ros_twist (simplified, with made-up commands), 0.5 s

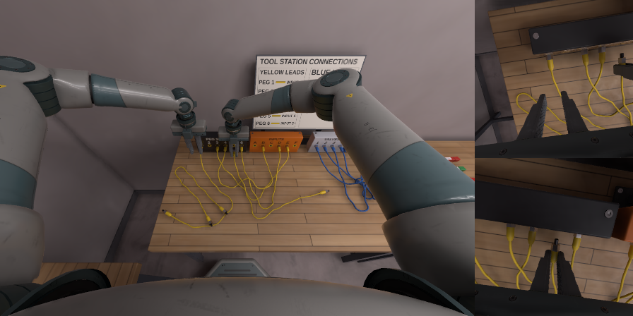R 654 16 58, 0 0 -100, 0 -100 0, 12. L 625 190 118, 0 0 -100, 0 -100 0, 30. Base. Head 0 52. Camera 133 1 701, 61 0 -79, 0 -100 0

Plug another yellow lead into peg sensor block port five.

right_twist: {linear: {x: 0.005, y: -0.004, z: 0.001}, angular: {x: 0.00, y: 0.00, z: 0.00}}
right_gripper: {position: 0.000}
left_twist: {linear: {x: 0.000, y: 0.000, z: 0.000}, angular: {x: 0.00, y: 0.00, z: 0.00}}
left_gripper: {position: 0.030}
cmd_vel: {linear: {x: 0.000, y: 0.000}, angular: {z: 0.000}}
head: {pan: 0.00, tilt: 0.00}
